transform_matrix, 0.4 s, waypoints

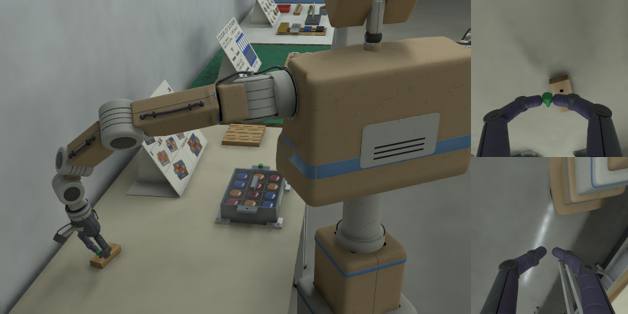R 248 -320 97, 0 1 -100, 21 98 1, 8, tips 0 -13 146, 0 12 146. L 224 663 53, 11 -18 -98, 86 52 0, 14, tips 0 12 130, 0 -18 130. Base. Camera -998 648 933, 85 -26 -46, -32 -95 -4
right matrix: -0.977 0.211 0.001 0.248 0.211 0.977 0.007 -0.320 0.000 0.007 -1.000 0.097; gripper: 0.008; thumb: 0.000 -0.013 0.146; index: 0.000 0.012 0.146
left matrix: -0.508 0.855 0.105 0.224 0.837 0.518 -0.177 0.663 -0.206 -0.002 -0.979 0.053; gripper: 0.014; thumb: 0.000 0.012 0.130; index: 0.000 -0.018 0.130
base: 0.000 0.000 0.000

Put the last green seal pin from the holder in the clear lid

right matrix: -0.977 0.212 0.000 0.249 0.212 0.977 0.007 -0.321 0.001 0.007 -1.000 0.096; index: 0.000 0.012 0.147
left matrix: -0.799 0.555 0.232 0.231 0.508 0.829 -0.232 0.607 -0.321 -0.067 -0.945 0.086; gripper: 0.013
